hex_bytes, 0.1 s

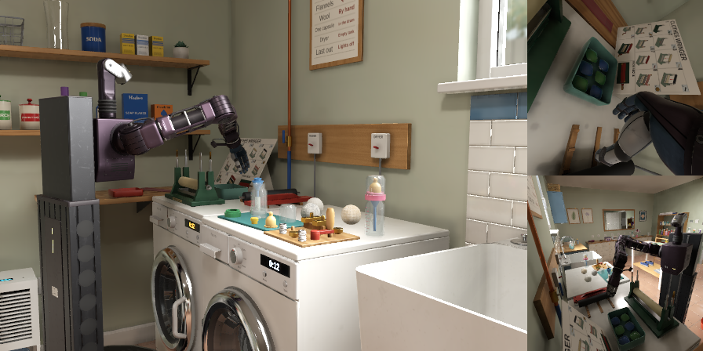R -99 172 2088, 31 94 -17, 7 15 99, 60, tips 13 3 104, 17 75 106, 3 76 105, -11 76 102, -23 76 91. Base. Camera 1157, 0 9 100, 100 0 0

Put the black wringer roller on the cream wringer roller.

7337988D973E7C66E6409800800800800800800800800800800800800800800800800800800
